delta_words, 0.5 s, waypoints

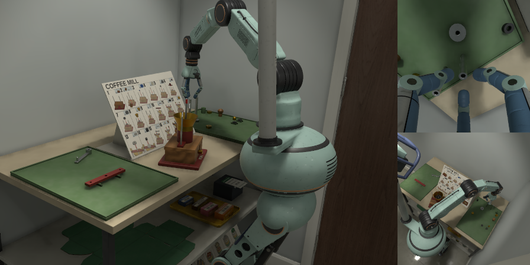R -19 436 1882, 0 100 0, -98 0 18, 32, tips 0 -24 147, 21 12 147, -20 12 147. Base. Camera 563, 2 32 95, 100 -6 0

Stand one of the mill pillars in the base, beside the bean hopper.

R right 1 down 19 near 1 close 2t500502500i498499500m502499500 B500500500
